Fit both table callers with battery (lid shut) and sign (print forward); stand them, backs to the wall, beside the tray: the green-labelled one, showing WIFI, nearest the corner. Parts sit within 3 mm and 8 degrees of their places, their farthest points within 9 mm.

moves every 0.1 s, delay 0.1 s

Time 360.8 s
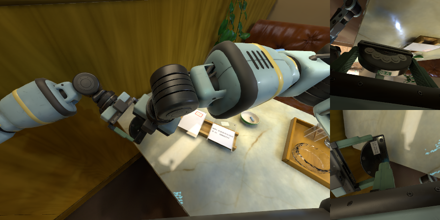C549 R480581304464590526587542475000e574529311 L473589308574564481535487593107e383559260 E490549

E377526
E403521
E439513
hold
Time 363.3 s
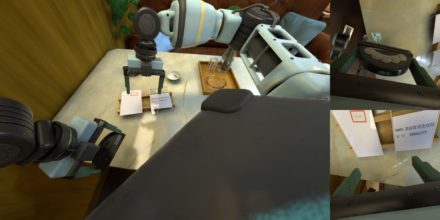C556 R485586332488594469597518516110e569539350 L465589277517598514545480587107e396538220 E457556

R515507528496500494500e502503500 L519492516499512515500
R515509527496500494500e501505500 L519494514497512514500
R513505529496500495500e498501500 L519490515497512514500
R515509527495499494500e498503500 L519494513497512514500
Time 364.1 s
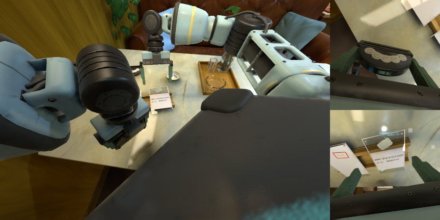C555 R496593352505589455599503516110e566542350 L478583287484599506572507569107e419525245 E457556

R501505500498500496500 L500499500
hold
hold
hold
R501505493
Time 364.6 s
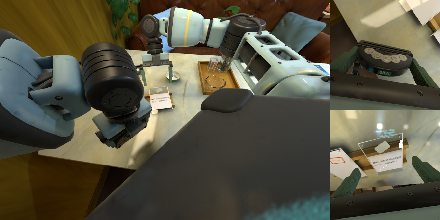C555 R496594352508588454599500516110e564543350 L478583287484598507572507569107e419524245 E457556

R502511486
R504519480
R504524477
R503524481e507507499
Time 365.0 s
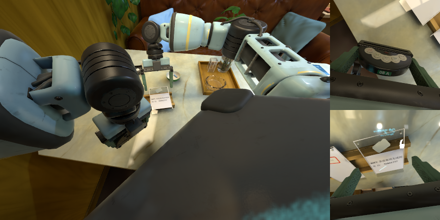C555 R497600345508588454599499516110e568546350 L478583287484598507572507569107e419524245 E457556

R502519488e504504499
R502512493
R501508496
hold
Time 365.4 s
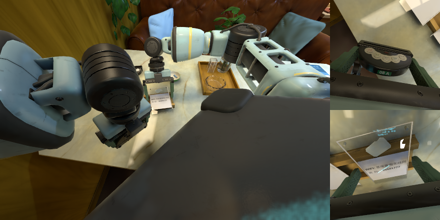C555 R498608340508588454599500516110e568548349 L478584287484598507572507569107e419525245 E457556

hold
R500499500500500501460
R500500500500500501460
R500500500500500500460
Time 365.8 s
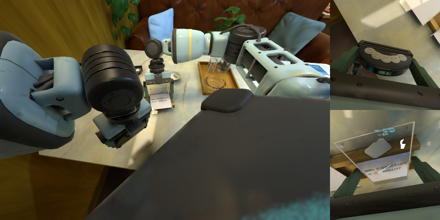C555 R498608340507588454599500516098e569548349 L478584287484598507572507569107e419525245 E457556

R500500500500500500490
R500500500500500500490
R500500500500500500490
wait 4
R500492500500499500500
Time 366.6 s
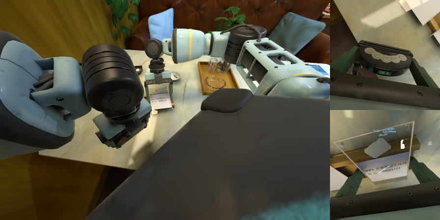C555 R498608340507588454599500516098e569548349 L478584287484598507572507569107e419525245 E457556

R499482499500497500500
R492472496500494501500
R482468492500492501500
R469473485500489502500e468488501
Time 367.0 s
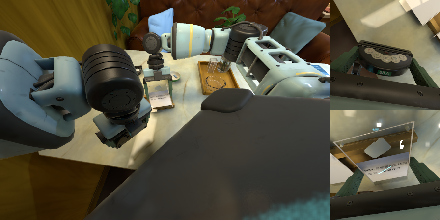C555 R496600339509588454598501522098e565545350 L478584287484598507572507569107e419525245 E457556

R459481480500487502500e456490499 L500500500
R453486477500487502500e448493496
R452487476500487502500e446495492
R453487475500487502500e446495488
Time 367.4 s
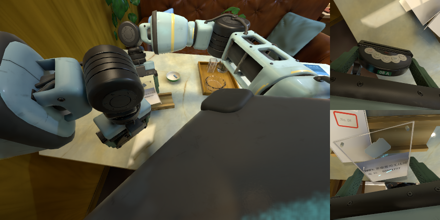C555 R478592330515589456592504539098e544541348 L478584287484598507572507569107e419525245 E457556

R454487474500487502500e446494484
R457488473499487502500e449494481
R462489473499488502500
R477493474500490501500
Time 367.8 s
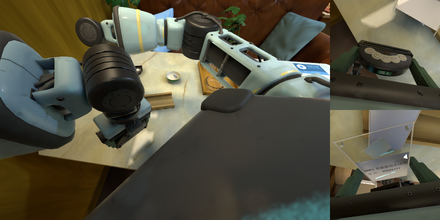C555 R459586319521589459582506557098e522539340 L478584287484598507572507569107e420525245 E457556

R493498475500491501500
R504501481499494501500
R508502487499497501500
R507501494
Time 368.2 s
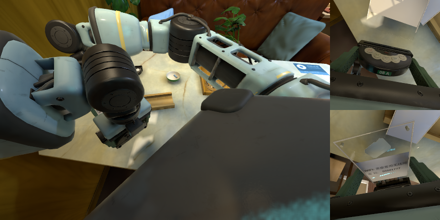C555 R456586310525589461575508566098e520540339 L478583287484598507572507569107e419525245 E457556

hold
hold
hold
R501499496500499499500
R503499492501499498500
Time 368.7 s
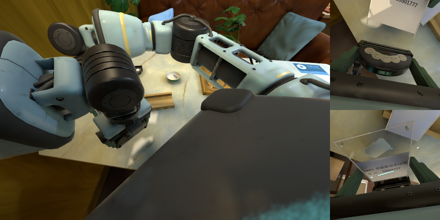C555 R457586309525589461575508566098e521540339 L478584287484598507572507569107e419525245 E457556

R504499492
R504500494e502497501
R504500496e504497502
R503501498
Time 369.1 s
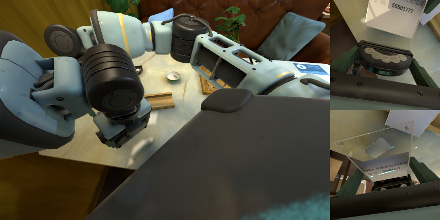C555 R459586306526589462574506567098e521539340 L478584287484598507572507569107e419525245 E457556

R502502499
R502502500
R503502501 L499499501500499501500
hold
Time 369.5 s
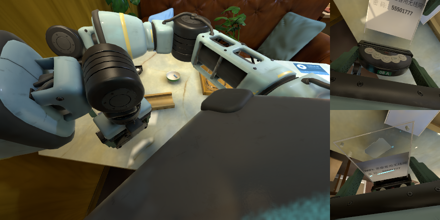C555 R460586306526589463574506567098e522539340 L478583287484598507572507569107e420525245 E457556

R501501500500498500500
R500501497501495501500
R500498496504496503500
R501493496507499506500
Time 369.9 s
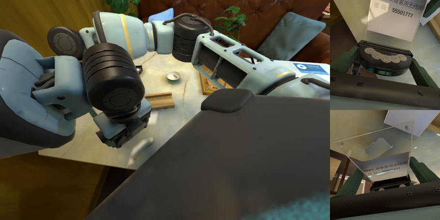C555 R460586305527589464572507569098e522539340 L478583287484598507572507569107e420525245 E457556

R503492496507500507500
R504494496505501505500
R503496497
R501498499501500500500
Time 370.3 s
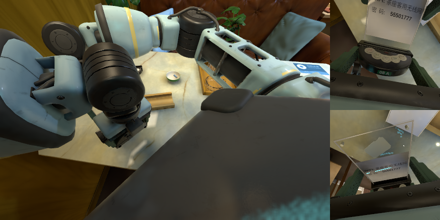C555 R461584303518594472571507570098e525536342 L478583287483598507572507569107e420524245 E457556

hold
hold
R503500497
R505500494
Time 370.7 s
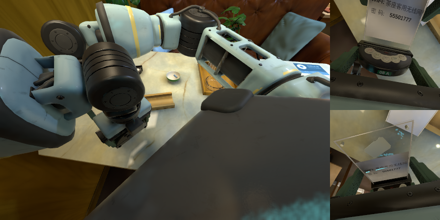C555 R462584303518594473571507570098e525536342 L478583287483598507572507569107e420524245 E457556

R507500493e502498501
R507501493e503496501
R506501494e503498501
Re500501500
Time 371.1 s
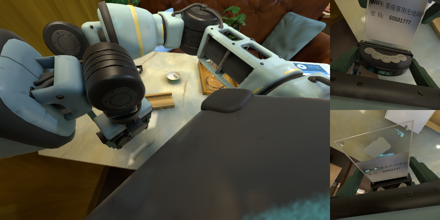C555 R463584302517595473572507570098e527535342 L479583286484599506572507569107e420525246 E457556

hold
hold
R500500498
R498499501
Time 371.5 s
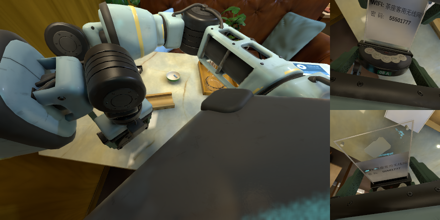C555 R463584302517595473571507570098e527535342 L479583286484599506572507569107e420525246 E457556

R496499503
R496499504
R497499503
hold
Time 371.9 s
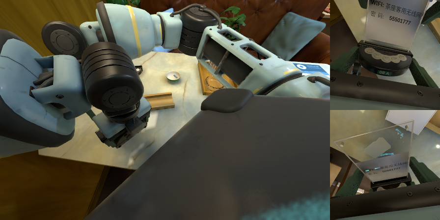C555 R462584303518595473571507570098e525536342 L478583287484598506572507569107e419525245 E457556

hold
L502500498 E502499
E519496
E548490
E580483
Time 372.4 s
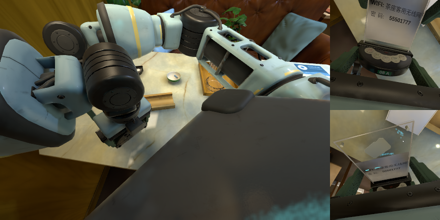C555 R464584304517594472574507567098e529536341 L479583288484598507574507567107e420525248 E459555

E600478
E600478
E580482
hold
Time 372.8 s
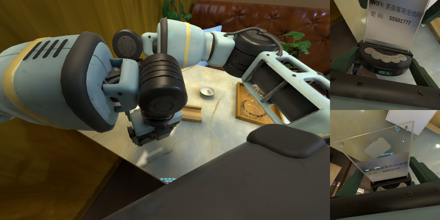C550 R494585313505594468594507534098e568537322 L502585293488598513594507533107e432526279 E482550

hold
hold
hold
hold
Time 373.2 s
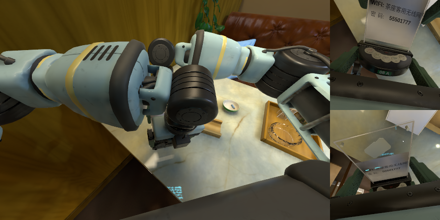C548 R503586313501594467597507522098e578538313 L509585292489598514597507522107e437526287 E488549

hold
hold
R500500500 L501501498500500500510
R501500499 L501499498
R501500498 L501491498
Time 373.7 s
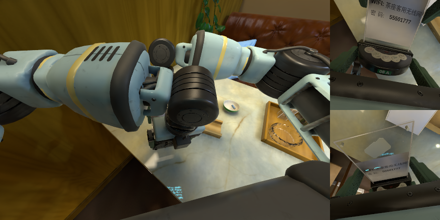C548 R503586313501594467597506522098e578538313 L509585292490598514597507522110e437526287 E488549

L502481497
L504470495
L505462494
R499498502501500501500 L504466494
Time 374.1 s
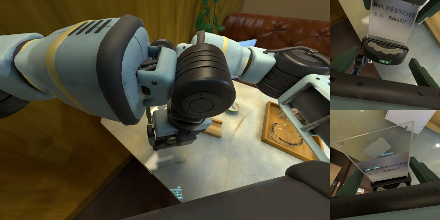C548 R504586313501594467597506522098e578538313 L510573290489598515597507522110e439520285 E488549

R497498505502499503500 L502476496
R493496509504497506500 L501488498
R491495513507496508500
R489493516509496510500
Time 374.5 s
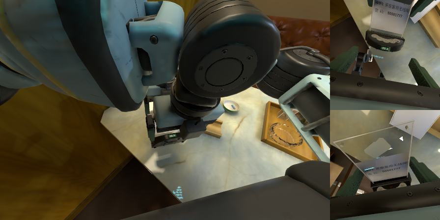C548 R501584317495596473596512526098e579538313 L511567289489598514597507522110e439517285 E488549

R488492517509495511500
R488492517510495511500e506496499
R488492518511495510500
R488492518511495510500 L500499500
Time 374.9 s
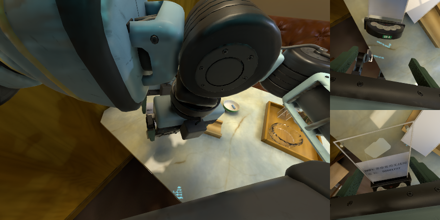C548 R496581324481597488591522536098e581536313 L511567289489598514597507522110e439517285 E488549

R487492518511495510500
R488492518511495509500
R488491518512495509500
R488492518512496509500
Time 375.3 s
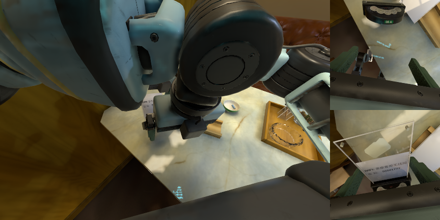C548 R490578332468595502584527547098e583537313 L511567289489598514597507522110e440517284 E488549

R488492517512496509500
R488493517512496508500e505500499
R489494518513495508500
R489497519513495507500
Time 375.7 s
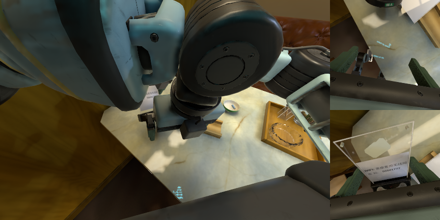C548 R485575340455588517577528558098e584538312 L511567289489598514597507522110e440517285 E488549

R489500519513496507500
R488501519514497507500
R489501518514497507500
R489501518514497506500
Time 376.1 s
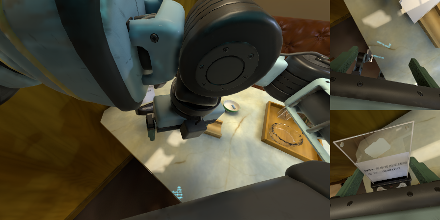C548 R480576348446578532571522567098e585542312 L511567289489598514597507522110e439517285 E488549

R490501519514497506500
R490501519514497506500
R490500519514497506500
R489501519514498505500
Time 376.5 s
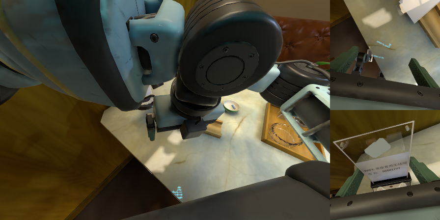C548 R476576356437564544566514574098e585546312 L511567289489598514597507522110e439517285 E488549

R489501519514498505500
R489505516513498504500
R489508515511499503500
R488513513508500503500
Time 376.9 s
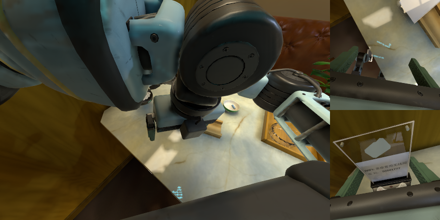C548 R471578364433551554564503577098e582552312 L511567289489598514597507522110e439517285 E488549

R488515511505500502500
R491513508503500501500
R495509505
R498504502
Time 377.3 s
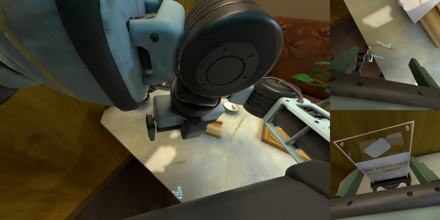C548 R467584368432547556564500577098e578557312 L511567289489598514597507522110e440517284 E488549

hold
hold
R490501498501500500500
R477502496501500501500
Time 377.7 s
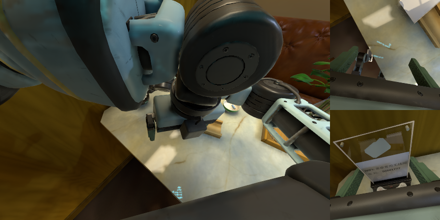C548 R465584367432546556564500577098e576557312 L511567289489598514597508522110e439517285 E488549

R465504494
R459505493
R458507492
R463508493501500500500
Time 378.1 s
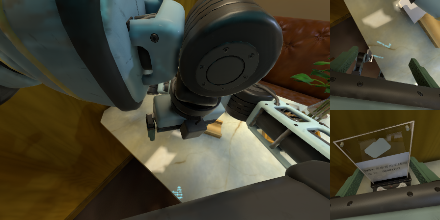C548 R449587365431546556563500577098e561560312 L511567289489598514597508522110e440517285 E488549

R475509495
R487510497
R495508499 L501500500500501500500
R499506500
